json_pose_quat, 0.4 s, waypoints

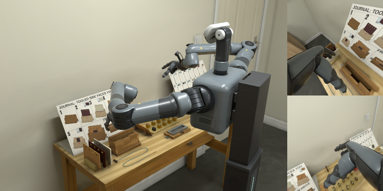R 501 -267 402, 67 35 -65, 48 -88 3, 71, tips 17 -13 122, 29 105 124, 6 43 75, -13 40 67. L 549 144 218, 11 -43 -90, -51 -80 31, 96, tips 17 13 122, 29 -106 123, 6 -107 125, -13 -40 67. Base. Camera -459 1385 1058, 51 -76 -39, -83 -56 1
{"right": {"position": [0.501, -0.267, 0.402], "rotation": [0.090, -0.879, -0.230, -0.407], "gripper": 0.071, "thumb": [0.017, -0.013, 0.122], "index": [0.029, 0.105, 0.124], "middle": [0.006, 0.043, 0.075], "ring": [-0.013, 0.040, 0.067]}, "left": {"position": [0.549, 0.144, 0.218], "rotation": [0.196, 0.942, -0.248, 0.112], "gripper": 0.096, "thumb": [0.017, 0.013, 0.122], "index": [0.029, -0.106, 0.123], "middle": [0.006, -0.107, 0.125], "ring": [-0.013, -0.040, 0.067]}, "base": [0.000, 0.000, 0.000]}

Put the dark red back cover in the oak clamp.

{"right": {"position": [0.501, -0.266, 0.402], "index": [0.029, 0.105, 0.123], "middle": [0.006, 0.044, 0.076]}, "left": {"position": [0.586, 0.242, 0.205], "rotation": [0.027, 0.975, -0.143, 0.169]}}
